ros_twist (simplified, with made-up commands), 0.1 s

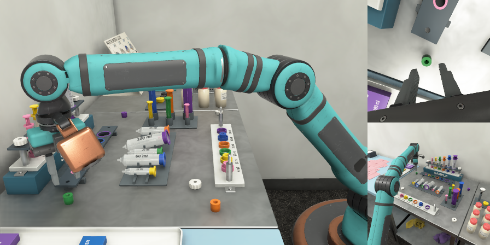R 998 -42 71, 0 -1 -100, -97 -26 0, 36. Camera 941 641 430, -29 -88 -36, -94 33 -4

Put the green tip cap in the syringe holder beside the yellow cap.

twist: {linear: {x: -0.004, y: 0.000, z: 0.004}, angular: {x: 0.00, y: 0.00, z: 0.00}}
gripper: {position: 0.036}
